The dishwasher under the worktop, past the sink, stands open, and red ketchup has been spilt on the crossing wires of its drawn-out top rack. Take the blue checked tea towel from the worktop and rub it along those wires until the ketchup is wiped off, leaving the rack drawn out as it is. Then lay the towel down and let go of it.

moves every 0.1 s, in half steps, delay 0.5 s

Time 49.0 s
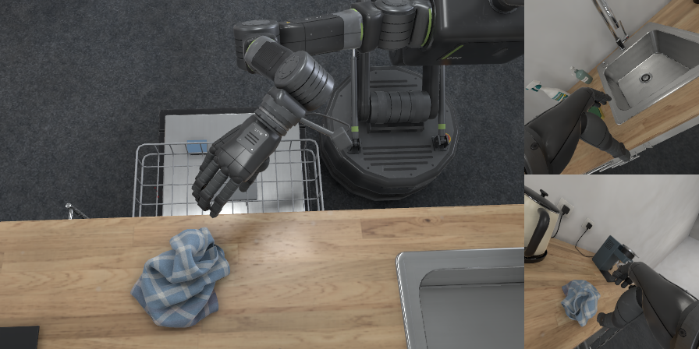C570 R490678306466586463441450437068t515506624i521588625m504589625r487589621l473587610e503700397 L674676311500600500496500600096t515512623i521394624m504394625r487393622l472396602e726681359

done
